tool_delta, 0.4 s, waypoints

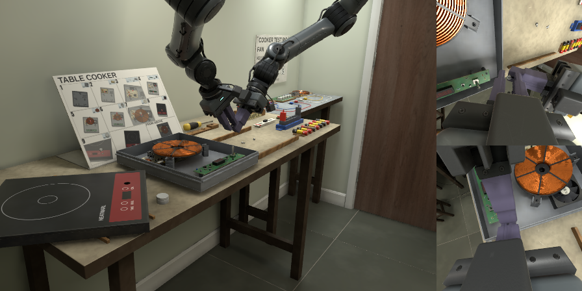R 61 284 1086, -47 77 -44, -68 0 73, 3. L 41 268 1069, 42 82 39, 60 -57 56, 18. Base. Camera 1195, 0 30 95, 100 -2 0

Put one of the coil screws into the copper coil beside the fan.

R500500500500500500497 L499501503500500500482 B500500500
